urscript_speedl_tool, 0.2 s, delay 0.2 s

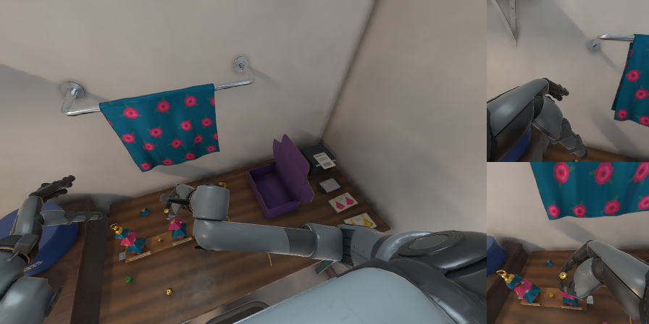R -218 528 272, -62 75 -23, -16 17 97, 4, tips 17 31 123, 25 60 125, 6 44 67, -13 42 60. L -398 416 247, 32 62 71, 73 32 -61, 96, tips 17 13 122, 29 -106 123, 6 -107 125, -18 -107 121. Base. Camera 1492, 0 75 66, 100 0 0

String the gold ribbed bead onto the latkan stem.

speedl(in_tool([-0.062, 0.017, 0.073, 0.00, 0.00, 0.00]), a=5) # right
rq_move(255) # right
set_thumb([0.000, 0.000, 0.000]) # right
set_index([0.000, 0.000, 0.000]) # right
set_middle([0.000, 0.000, 0.000]) # right
set_ring([0.000, 0.000, 0.000]) # right
speedl(in_tool([0.000, 0.000, 0.000, 0.00, 0.00, 0.00]), a=5) # left
rq_move(0) # left
set_thumb([0.000, 0.000, 0.000]) # left
set_index([0.000, 0.000, 0.000]) # left
set_middle([0.000, 0.000, 0.000]) # left
set_ring([0.000, 0.000, 0.000]) # left
set_base([0.000, 0.000, 0.00])
